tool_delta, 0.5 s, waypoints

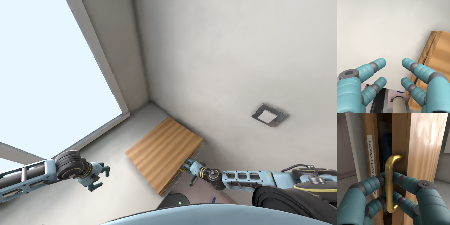R 109 752 202, -52 71 48, -52 -71 48, 0, tips 19 -10 130, 19 -1 127, -19 -1 127, -19 -10 131. L -324 615 106, 0 100 0, 46 0 89, 25, tips 19 21 131, 19 -20 131, -19 -20 131, -19 20 131. Base. Head -8 50. Camera 857, 0 77 64, 100 0 0

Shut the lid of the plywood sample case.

R500485507499499500500t500521488i500476482m500476482r500532479 L499500500500500500501t500501500i500500500m500501500r500500500 B500500500 E501500
